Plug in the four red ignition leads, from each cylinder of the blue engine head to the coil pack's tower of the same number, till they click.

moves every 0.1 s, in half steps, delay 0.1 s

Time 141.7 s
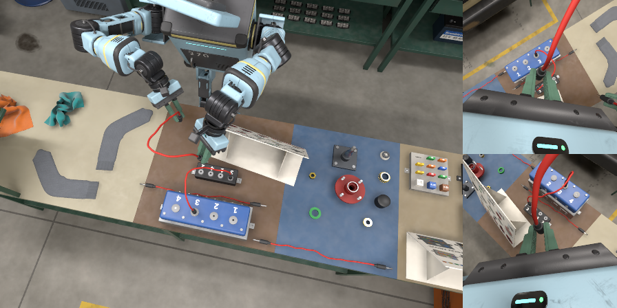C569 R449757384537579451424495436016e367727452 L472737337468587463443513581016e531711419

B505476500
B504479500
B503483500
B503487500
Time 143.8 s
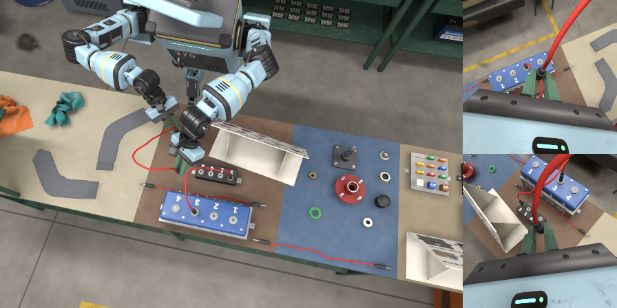C569 R447775376538577449421497438016e359734443 L452757331467582454429511570016e523719413

R555584464495504495500 L474590473495478513500
R555588464497504495500 L474594471495480513500e485544478
R553586462495504495500 L475590469493480513500e479548476
R551586462495504495500 L475592469493480513500
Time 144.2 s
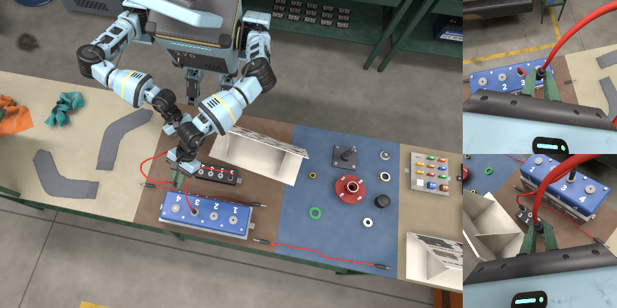C569 R459794368539574446420498440016e370743434 L446776325468577445418507557016e521728407

R549584463495502495500 L475588469493480511500
R544578466497502495500e551554478 L476578471496484509500e474568479
R537568470497504495500 L482566475496486509500
R527550474 L492550475497490505500
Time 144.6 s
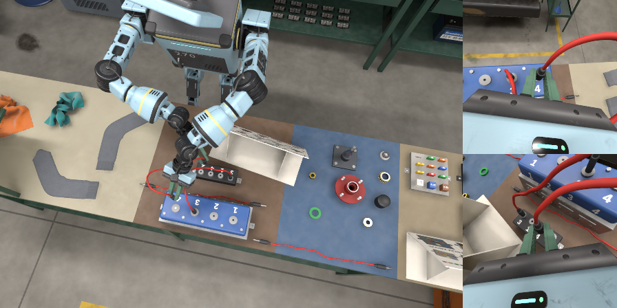C569 R470813360541571443419500442016e382756427 L441796318470572437411502545016e514741403

R517536482 L492534483497494503500
R506516491498500500500 L494518492
R500504498
hold
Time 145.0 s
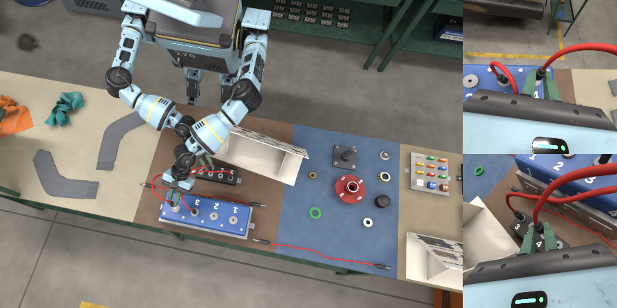C569 R474821356541570441418500443016e388763426 L439804314471570434408500540016e510748401

R500500500
hold
hold
hold
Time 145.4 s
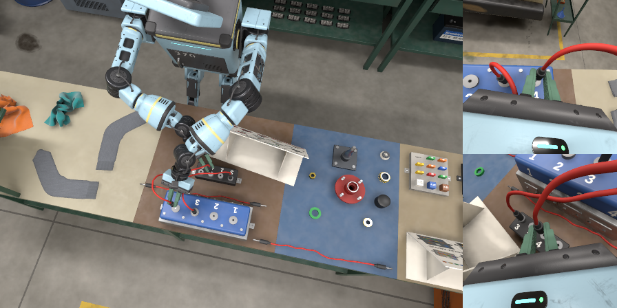C569 R474821356541570441418500443016e387763426 L439804314471570434408500540016e510748401

hold
hold
hold
R498512500 L501512496
R496524499 L501524494
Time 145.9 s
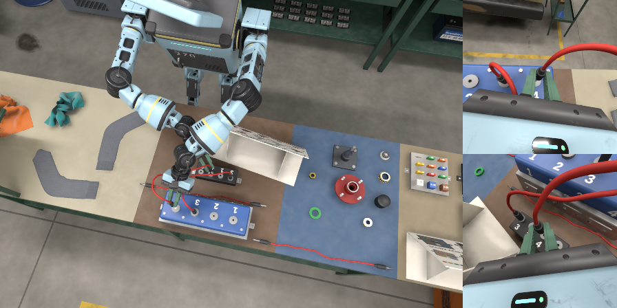C569 R474821356541570441418500443016e387763426 L439804314471570434408500540016e510748401

R498524500 L501526496
R500516498 L500516498
R500514500 L500512500e503514497
R500514502 L500514500e507518498
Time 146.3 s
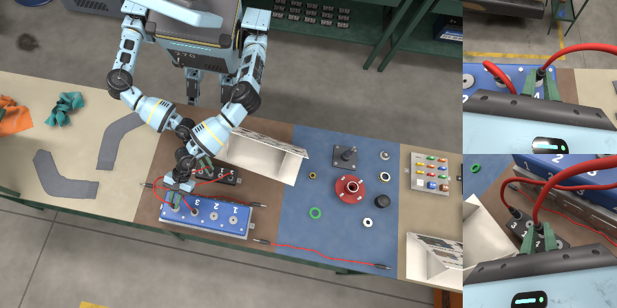C569 R473826355541570441418500443016e388766426 L439809313471570434408500540016e510751401

R500514500 L500514500
R500512500 L500510500
L500510498
R500502498
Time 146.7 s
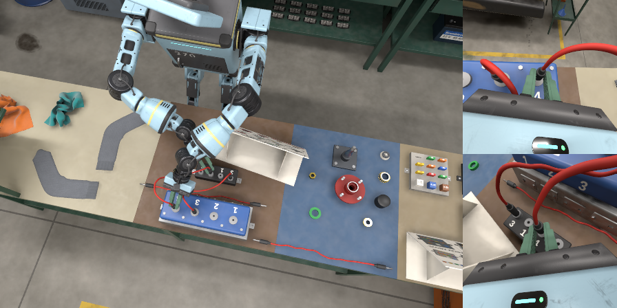C569 R473829356541570441418500443016e388768426 L439811314472570434408500540016e510754400

hold
hold
hold
R500514500e504504499 L500514498
R502528500e506512500 L500528498
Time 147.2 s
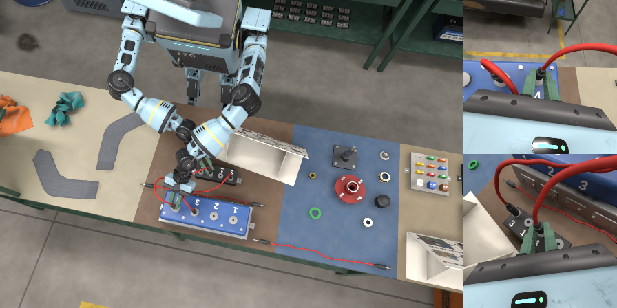C569 R473829356541570442418500443016e388768426 L439812313471570434408500540016e510754400

R502536499 L500536498
R502538499 L500542498
R502542499 L500544500
R502546499 L500548498
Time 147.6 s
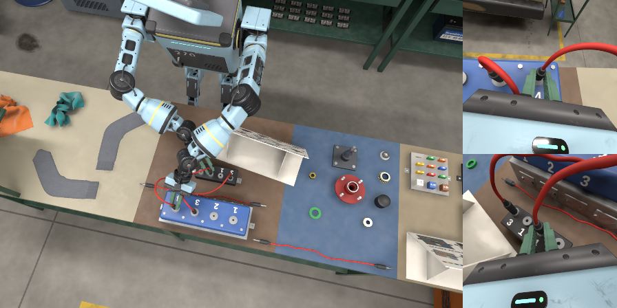C569 R473832356541568440418500443016e388770426 L439814314471568433408500540016e510756400

R502530500 L500540500
hold
hold
R502514500504500501500 L500512498502500499500
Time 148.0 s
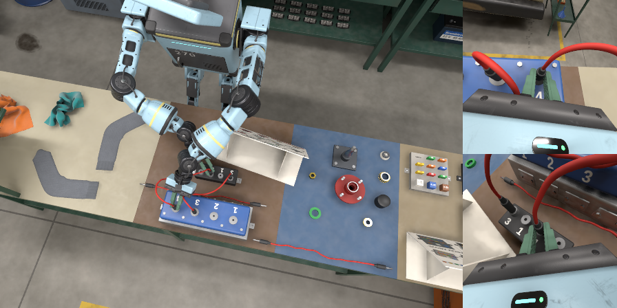C569 R473834355542568439418500443016e388773426 L439817313471568432408500540016e510757400

R502500499500500500500 L500500498500500500500
R502496499 L500496498
R502496499500500500500
hold
